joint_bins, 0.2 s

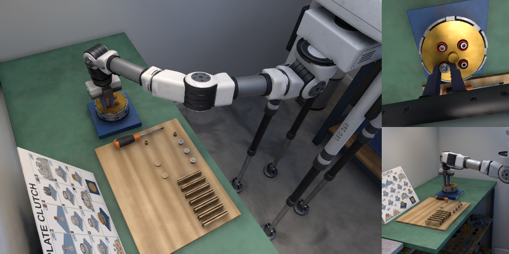R joints 5 96 102 60 79 83 24, 786 -369 103, 0 0 -100, -100 -4 0, 19. Torso joints 673. Base. Camera 932 410 933, -35 -52 -78, -87 49 7

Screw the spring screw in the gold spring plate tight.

129 126 125 126 131 130 190 0 128 128 128 128
